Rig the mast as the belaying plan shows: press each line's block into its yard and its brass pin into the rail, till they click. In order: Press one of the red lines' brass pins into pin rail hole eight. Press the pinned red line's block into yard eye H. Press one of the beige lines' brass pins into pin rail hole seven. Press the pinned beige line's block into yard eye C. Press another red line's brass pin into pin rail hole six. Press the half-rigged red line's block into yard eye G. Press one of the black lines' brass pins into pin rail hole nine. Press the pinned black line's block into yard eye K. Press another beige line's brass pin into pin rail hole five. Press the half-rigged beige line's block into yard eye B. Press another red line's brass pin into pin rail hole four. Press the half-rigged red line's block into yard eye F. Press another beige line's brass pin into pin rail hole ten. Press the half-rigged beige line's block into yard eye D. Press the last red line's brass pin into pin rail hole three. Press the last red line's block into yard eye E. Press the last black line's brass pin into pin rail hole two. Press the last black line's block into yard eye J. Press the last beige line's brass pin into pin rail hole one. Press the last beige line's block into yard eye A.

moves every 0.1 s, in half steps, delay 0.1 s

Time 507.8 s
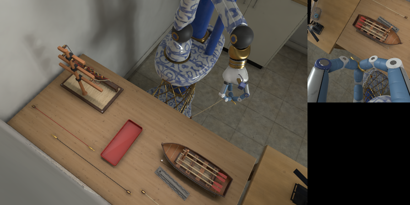C562 R587682353511588454419535548007t500489632i510505632m490505632e551618458

Ri493499496m506499496 B481482500
Rt500499500i495499497m505500497 B475476500
Rm506499497 B470472500
Ri494499496 B466468500
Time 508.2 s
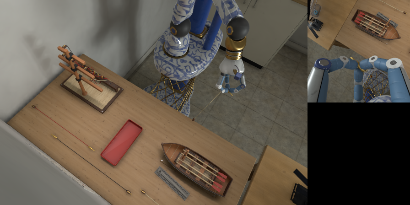C562 R585682367511588454419535548007t500488632i510505632m490505632e548618472

B464466500
R500500502 B462464501
B463465500
Rm506499496 B465467500
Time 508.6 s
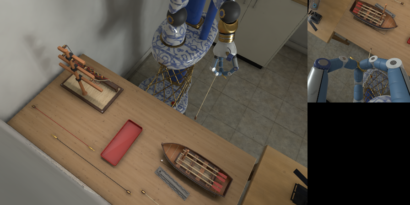C562 R581682389511588453419535547007t500488632i510505632m490505632e544618493

B469471500
B473474501
Rt500501500 B479479500
B485486500
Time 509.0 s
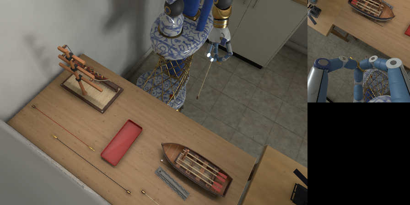C562 R578682405511588453419535547007t500488632i510505631m490505632e542618509

B492493500
hold
hold
hold
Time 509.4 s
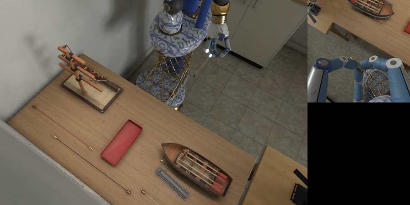C562 R578682407511588453419535547007t500488633i510505631m490505632e541618511

hold
hold
hold
hold
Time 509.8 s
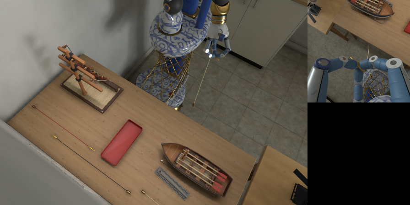C562 R578682407511588453419535547007t500488633i510505631m490505632e541618511

hold
hold
R496500496498494504500
R491500491498486506500
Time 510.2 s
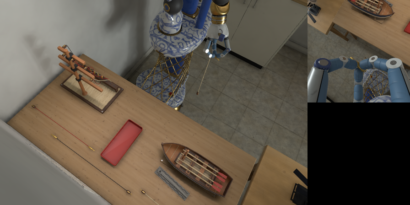C562 R578682407510588453418534546007t500488633i510505631m490505632e541618511

R485502483497476512500
R478504475493468518500i494498496
R472504468491458523500
R467504462492450527500t500501499
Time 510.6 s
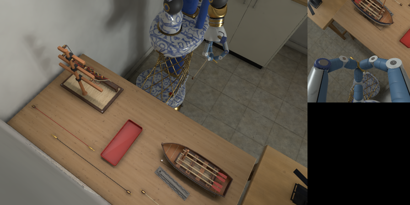C562 R574683403510587453408527529007t500488633i510505631m490505632e542618510

R465506460490448529500t500502498i493498495m507498495
R465506460488448529500
R465504462490448529500t500501499
R465504462490448529500t500501500
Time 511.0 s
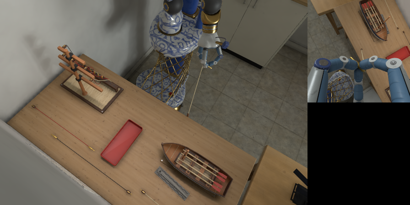C562 R566684393511586451401505487007t500489631i510505631m490505631e545619504

R465506460490448531500
R465506460490448531500
R465504460490448531500
R465504460488448531500
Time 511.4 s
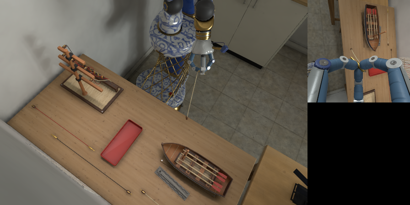C562 R559685385511585449414482452007t500489631i510505631m490505631e546620497

R465504462488448533500
R465506462490448533500
R467506460490448533500
R465506460488448533500
